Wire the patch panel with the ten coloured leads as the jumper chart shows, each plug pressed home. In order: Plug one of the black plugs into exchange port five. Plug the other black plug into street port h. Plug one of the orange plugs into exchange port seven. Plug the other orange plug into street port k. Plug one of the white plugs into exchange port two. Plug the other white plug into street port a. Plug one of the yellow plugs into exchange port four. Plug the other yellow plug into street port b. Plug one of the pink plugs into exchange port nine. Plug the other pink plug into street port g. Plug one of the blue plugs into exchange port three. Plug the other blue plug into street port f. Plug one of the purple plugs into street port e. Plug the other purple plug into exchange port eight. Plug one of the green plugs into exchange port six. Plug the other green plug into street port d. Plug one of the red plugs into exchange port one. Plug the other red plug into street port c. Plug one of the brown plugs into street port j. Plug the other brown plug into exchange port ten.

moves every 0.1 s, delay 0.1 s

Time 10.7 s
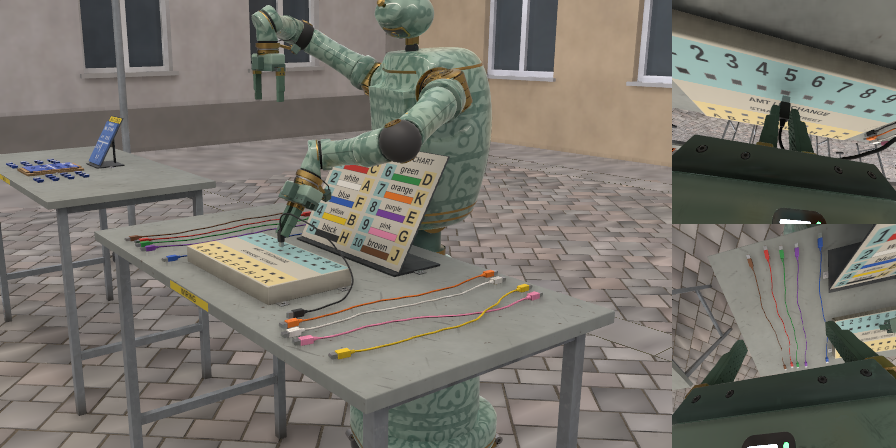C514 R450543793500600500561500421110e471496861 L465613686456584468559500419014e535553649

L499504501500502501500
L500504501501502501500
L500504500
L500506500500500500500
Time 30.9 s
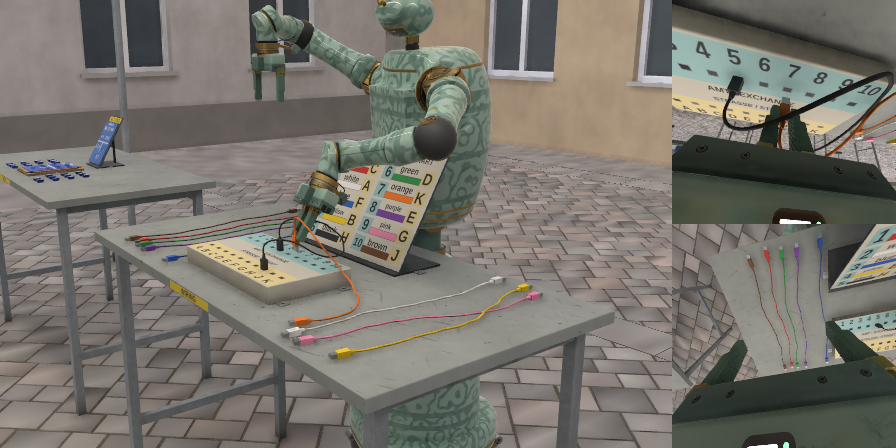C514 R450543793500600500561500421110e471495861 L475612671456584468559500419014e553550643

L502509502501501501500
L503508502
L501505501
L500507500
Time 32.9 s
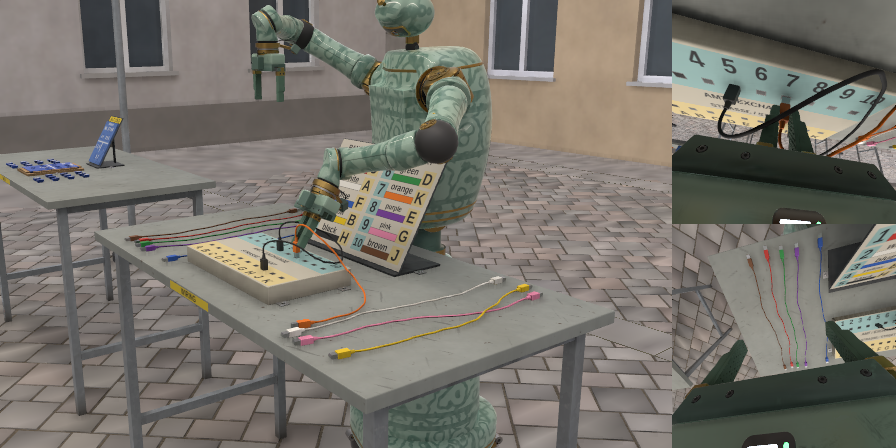C514 R450542793500600500561500421110e471495861 L476617671455583468559501419014e554553643

L501504501500500500500
hold
hold
L499510499e496501500
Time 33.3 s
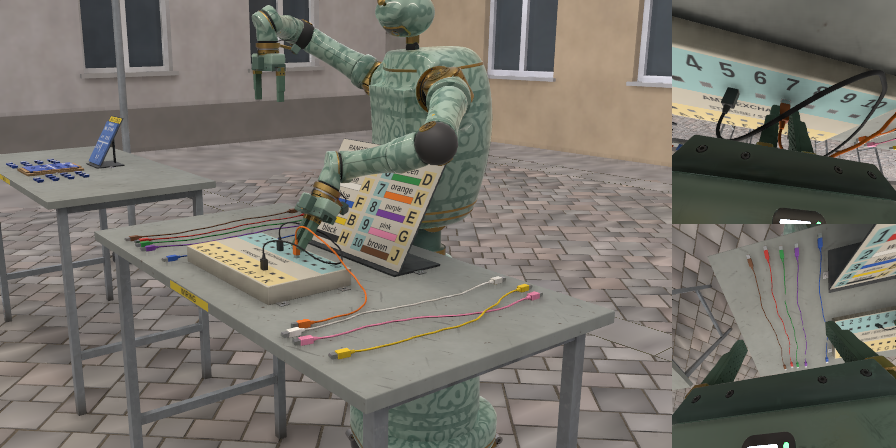C514 R450543793500600500561500421110e471495861 L476618671454583468559501419014e554553643

L498516498
L498516498
hold
hold
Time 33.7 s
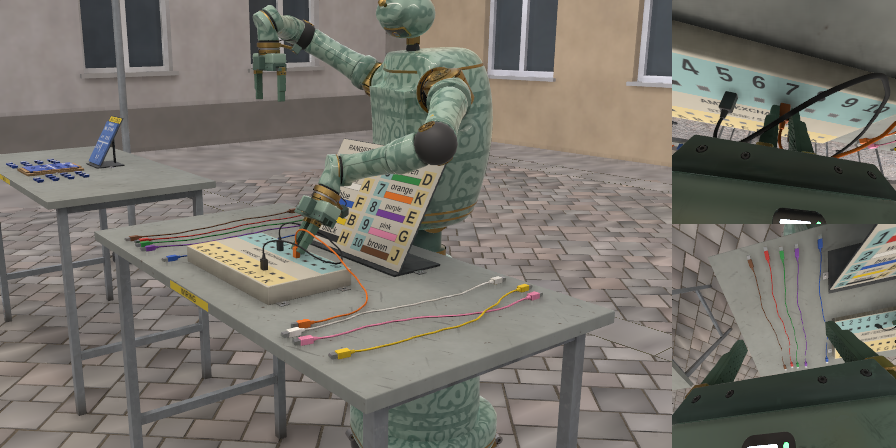C514 R451542793500600500561500421110e471496861 L475620671453582467559501419014e553554643

L498515498
L498517498
L498518498
hold
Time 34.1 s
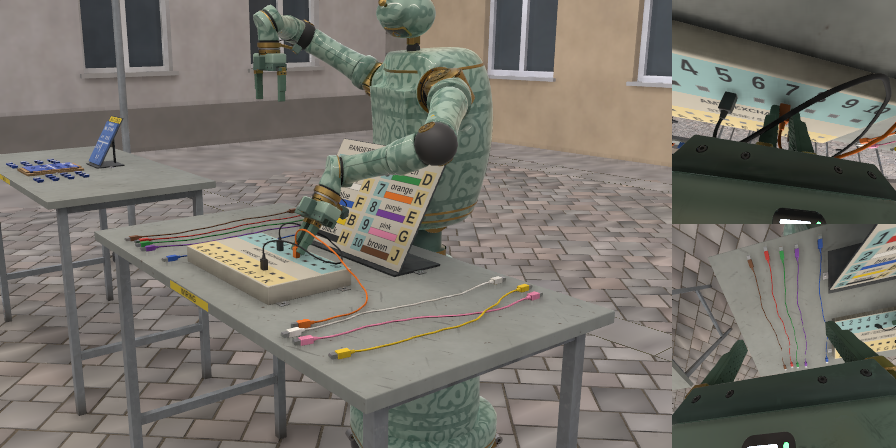C514 R451542793500600500561500421110e471496861 L475620671453582467559501419015e553554643

hold
hold
L500505500
L502498501501500498513
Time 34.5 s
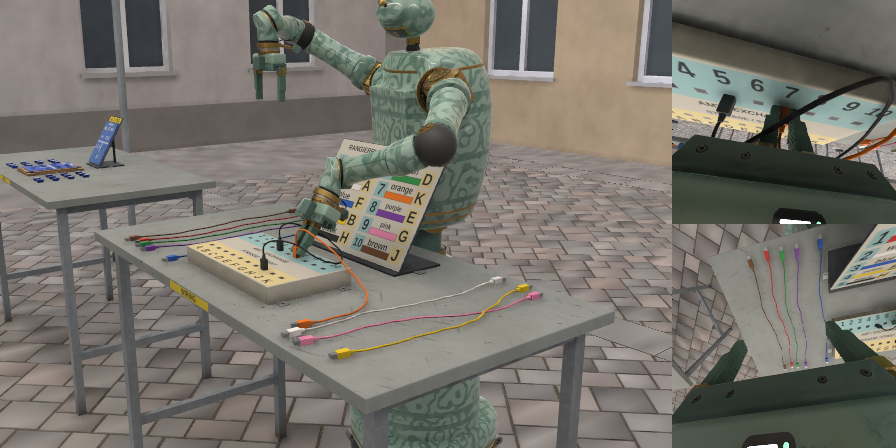C514 R450542793500600500561500421110e471496861 L475621671453582467559501419014e553554643

L502496502501500498500
hold
hold
L502496501
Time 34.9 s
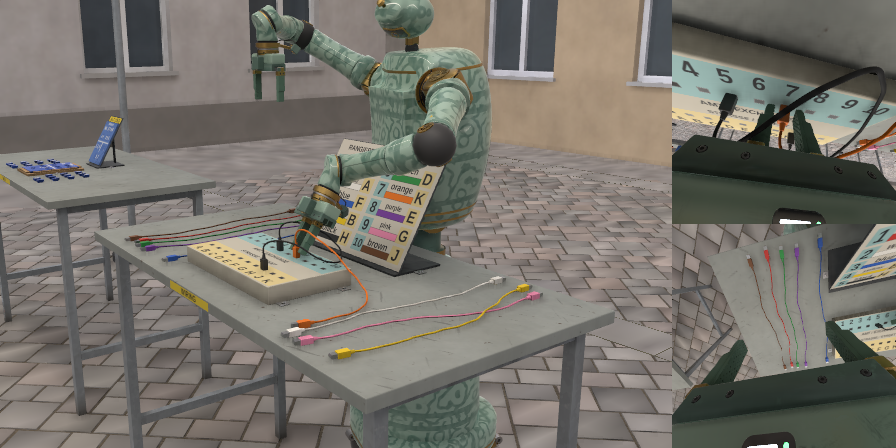C514 R450542793500600500561500421110e471495861 L476620671454583468559501419027e553554643

L508476504499501499500
L515456507497504499500
L514453503492513497500
L508460495486522494500
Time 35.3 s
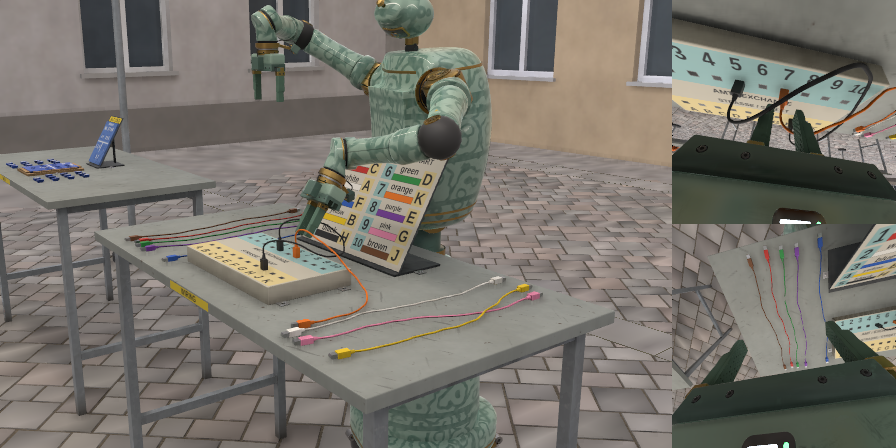C514 R450542793500600500561500421110e471495861 L481603673453582467547491412027e557548641

L502468485483526492500
L500474478482526492500
L501481472482525492500
L501487468481525492500
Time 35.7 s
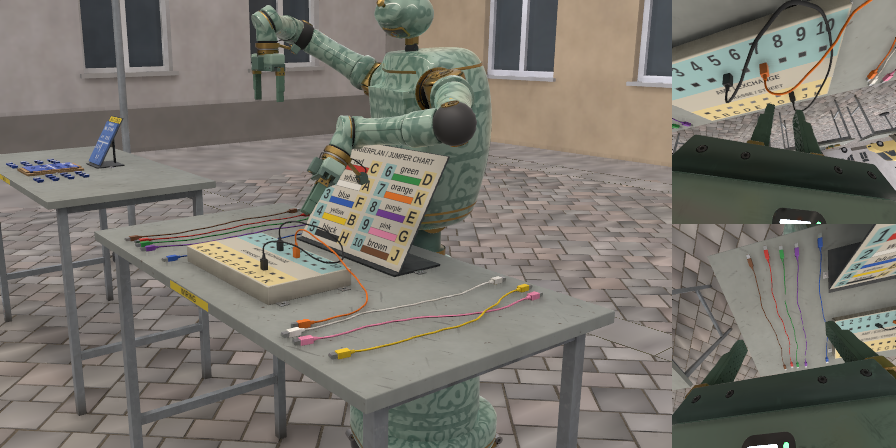C514 R450542793500600500561500421110e471496861 L481593662449578464507462408027e565541639

L501494464481525492500
L501498460481525491500
L501500459480524491500
L501500459480524491500
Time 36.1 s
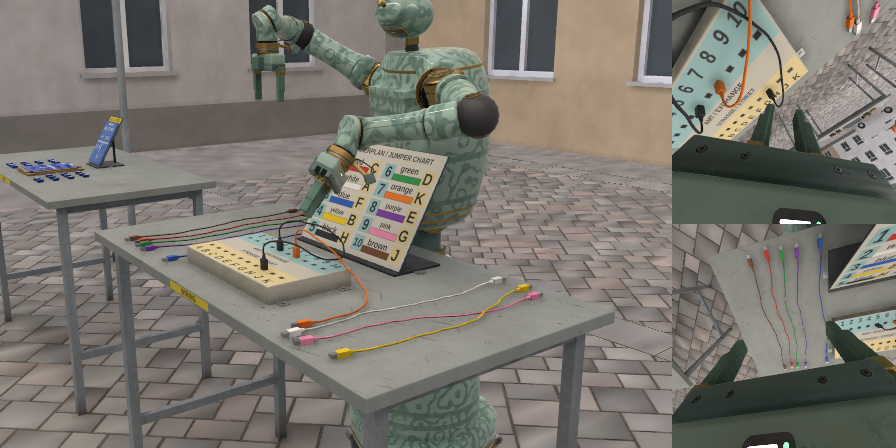C514 R450542793500600500561500421110e471496861 L482592647446575461473441424027e576537639

L502500460480524491500
L502500459479524491500
L501501460479523491500
L501503462479522490503
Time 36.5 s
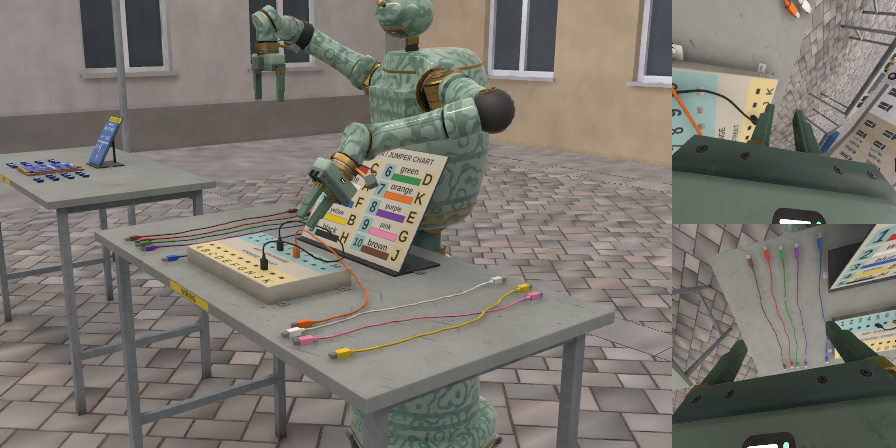C514 R450542793500600500561500421110e471496861 L482592627442569458439428466028e583535640

L501507463479522490500
L501510463479522490500
L502513463478522489500
L502515465477521489500
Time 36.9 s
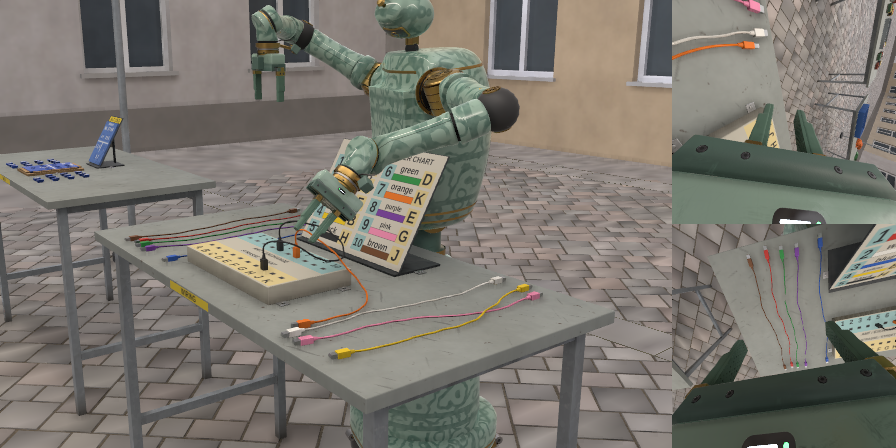C514 R450542793500600500561500421110e471496861 L483597612439566456425434506030e584535640

L501518467477521490500
L501520467477521489500
L501522467477520488500
L501522469477519489500
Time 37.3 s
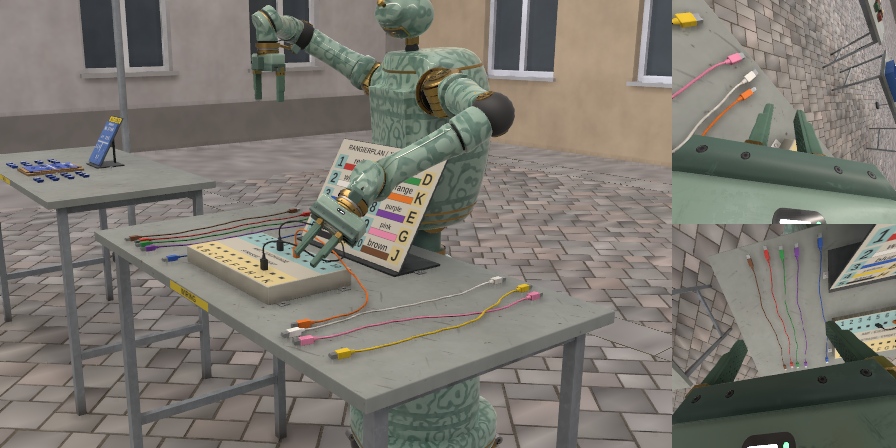C514 R450542793500600500561500421110e471496861 L483605597435561454424457549030e581538639

L501525474476519489500e483510499
L500528480477518489500
L499535488480515490500
L500542495484512492500
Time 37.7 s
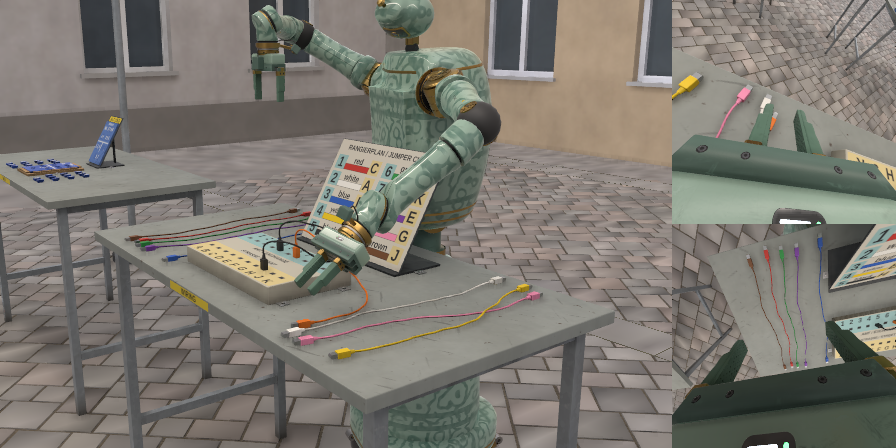C514 R450542793500600500561500421110e471496861 L483618587433556451437491577030e573545639

L500529499491507496500
L501512500
hold
L500500502500500500500
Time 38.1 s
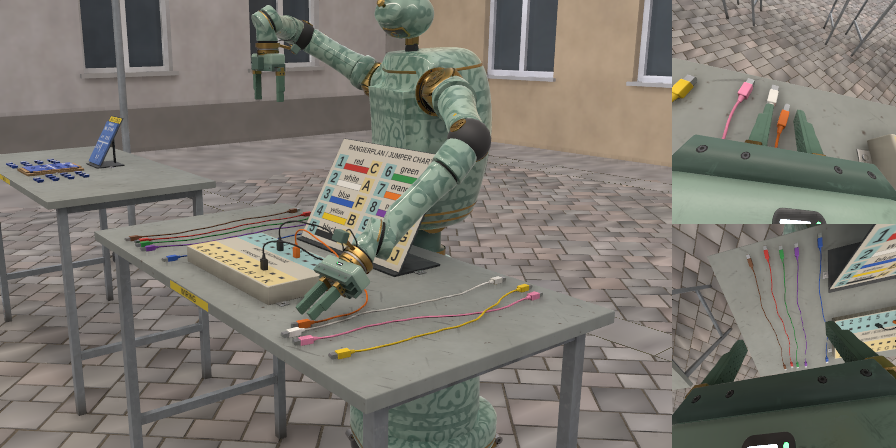C514 R450542793500600500561500421110e471496861 L483626587432554451442500581030e571551641

hold
hold
L498500503
L497502507
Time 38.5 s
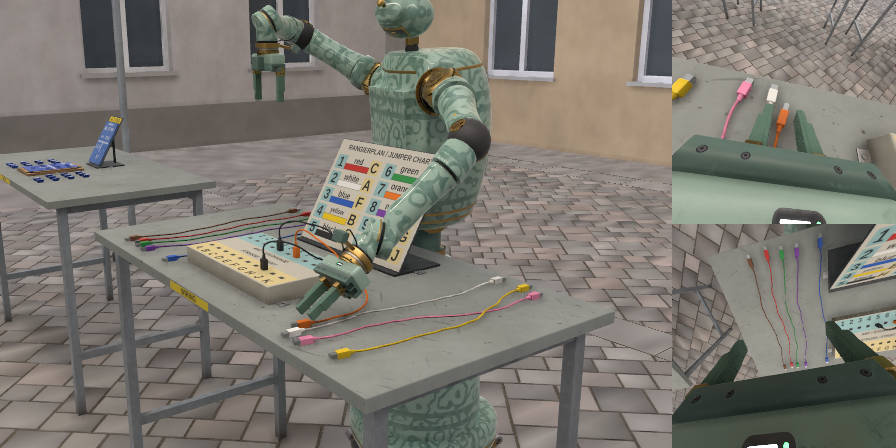C514 R450542793500600500561500421110e471496861 L483627587432554451442500581030e570551641

L498505506
L500507502
L500508500
L500509500
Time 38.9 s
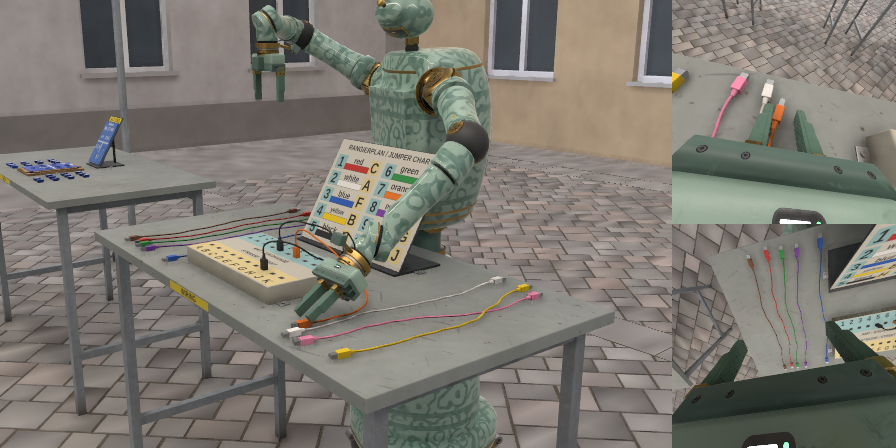C514 R450542793500600500561500421110e471496861 L482630589432554451442500581030e569553641

L500505500
L501502500500500500470
hold
hold
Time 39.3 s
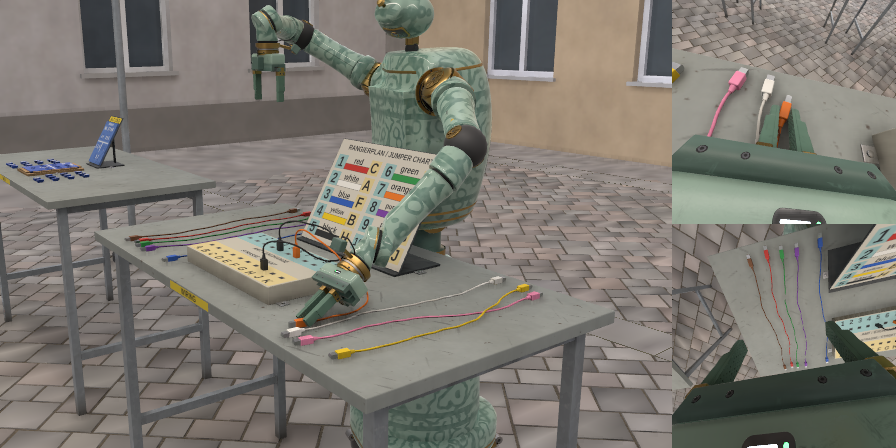C514 R450542793500600500561500421110e471496861 L482631589432554451442500581012e569555642

L500500500
L499496501
L497473504
L496449508
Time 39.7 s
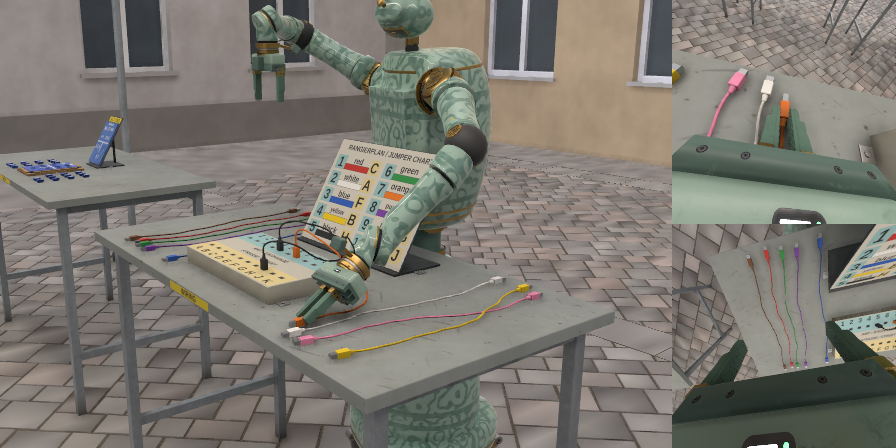C514 R450543792500600500561500421110e471496861 L481623590432554451442500581012e570551641

L496442514
L495447518504499500500
L495462518514495501500
L495477518524492502500
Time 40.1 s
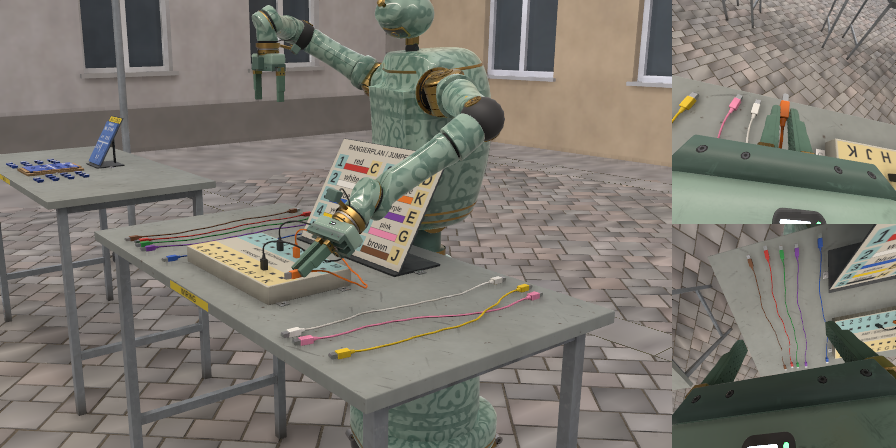C514 R450542793500600500561500421110e471496861 L480604596433558454439492579012e578538639

L495484519529490501500
L494485522530488501500
L493485526531487500500
L492486528531486498500
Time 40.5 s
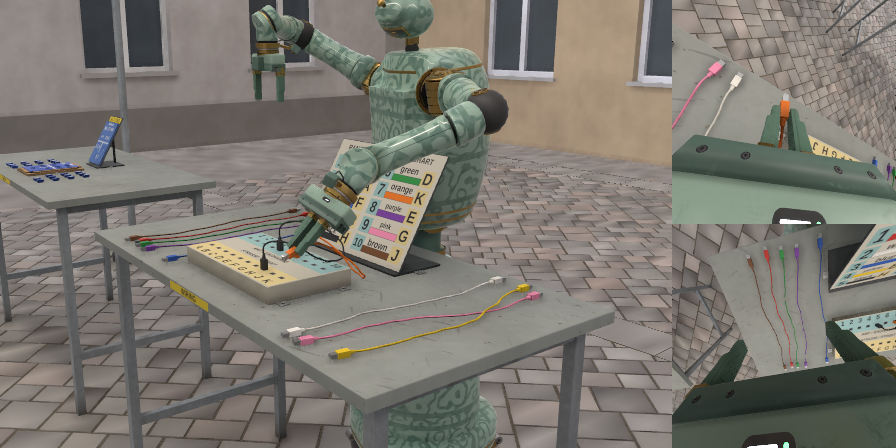C514 R450542793500600500561500421110e471496861 L477597607439575476426457551012e578535639

L492487528531485497500
L493489527530484496500
L494491526529483494500
L494494524528483493500
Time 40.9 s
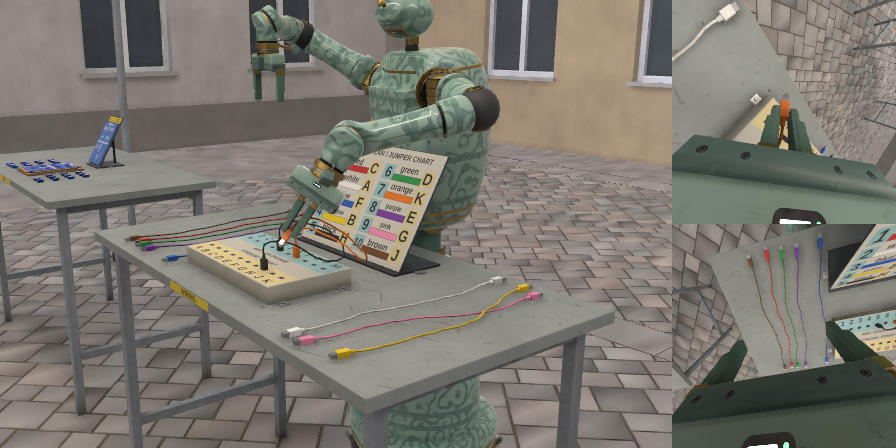C514 R450542793500600500561500421110e471496861 L473592619448585499415448509012e572534638

L495498523528483492500
L495502521527483491500
L496506518526483489500
L498510515526483487500e475500503
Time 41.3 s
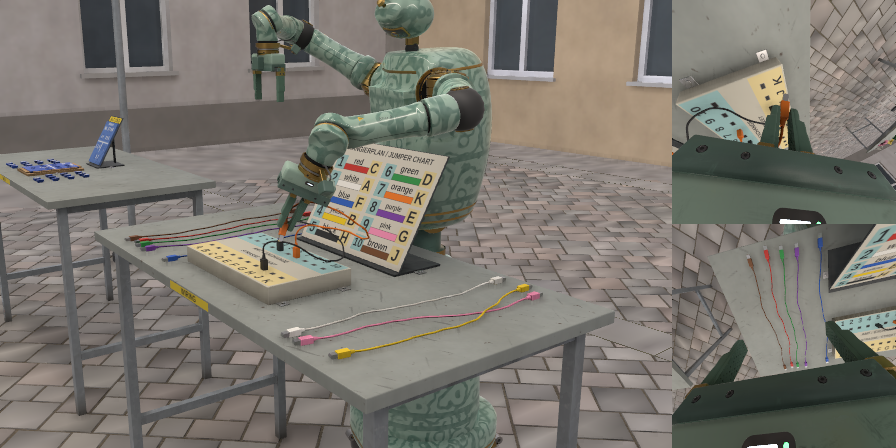C514 R450542793500600500561500421110e471496861 L471593626456588520412463472012e563535639

L499515513525483486500
L498519512523483486500
L498532510517487489500
L498544508510493493500e479526508
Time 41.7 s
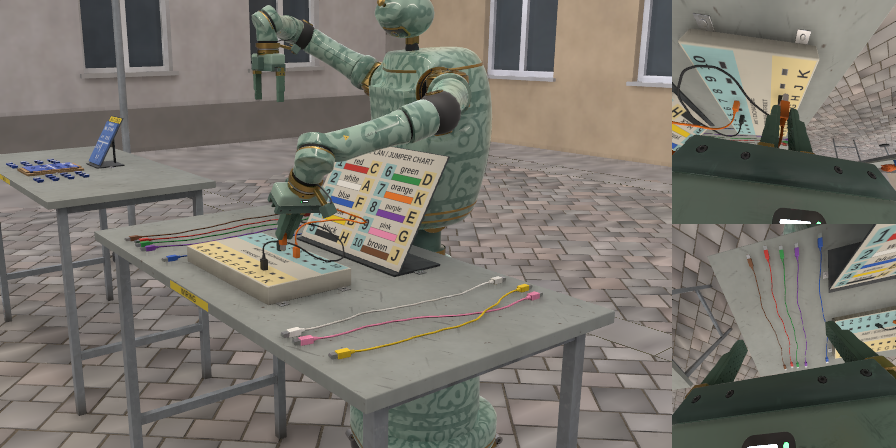C514 R450543793500600500561500421110e471495861 L470603631466585541418495444012e551539641

L498535506505497497500e487524507
L500514502e497512503
L501502500500499500500
hold
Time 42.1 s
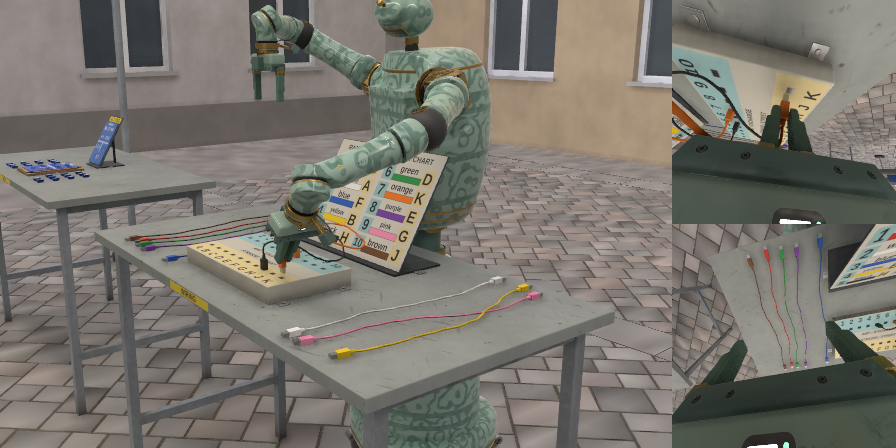C514 R450542793500600500561500421110e471495861 L470613633467584544419500441012e548545643

hold
hold
hold
hold
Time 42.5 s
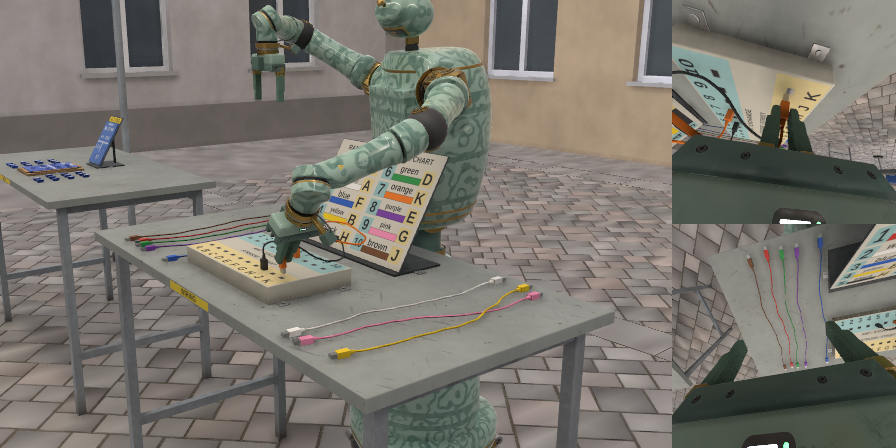C514 R450543793500600500561500421110e471495861 L470613633467584544420500441012e548545643

hold
L501498501
hold
hold
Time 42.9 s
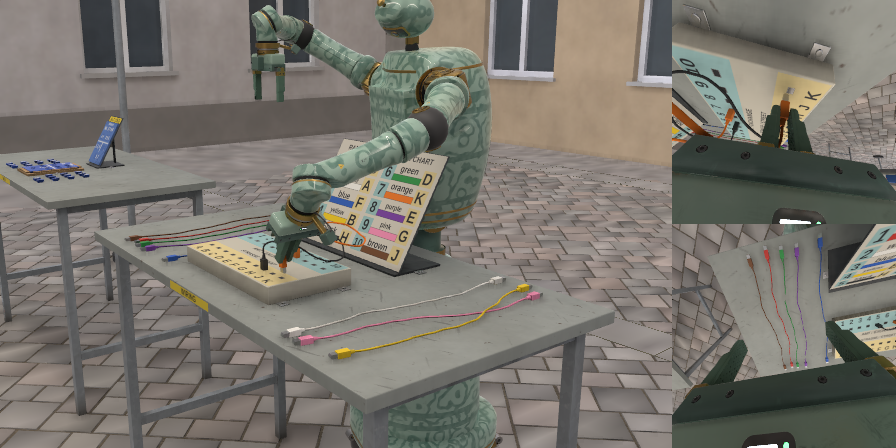C514 R450543793500600500561500421110e471495861 L470613633467584544420500441012e549545642

hold
L500500500
hold
hold
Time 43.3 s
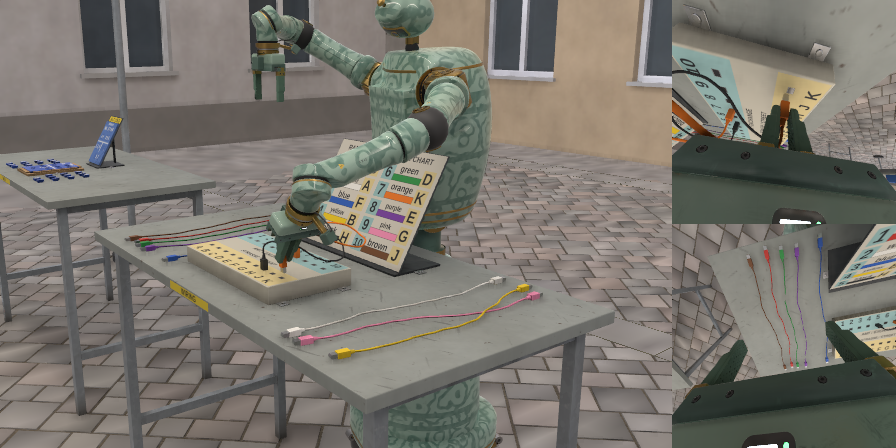C514 R450543793500600500561500421110e471495861 L470613633467584544419500441012e548545642

hold
L500501498500500503500
L499502496499499505500
L499502497499499504500
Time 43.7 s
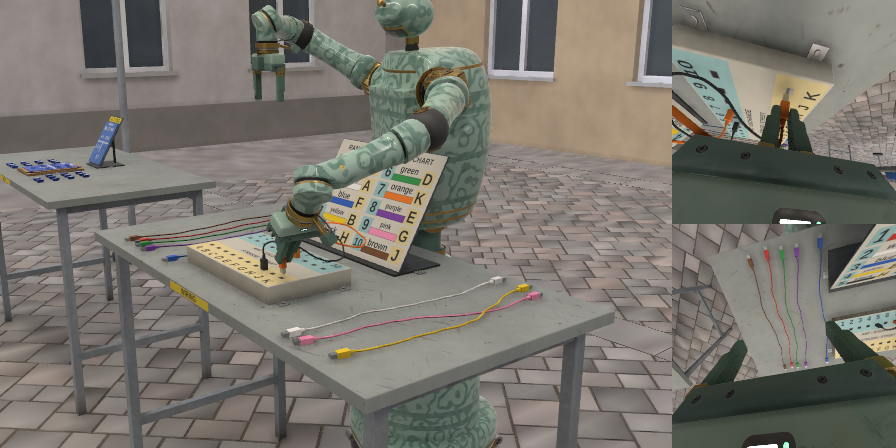C514 R450543793500600500561500421110e471495861 L469613632464583543420497440012e549546642

L500503499e504507501
L500506500e501508502
L501509500
L501506501
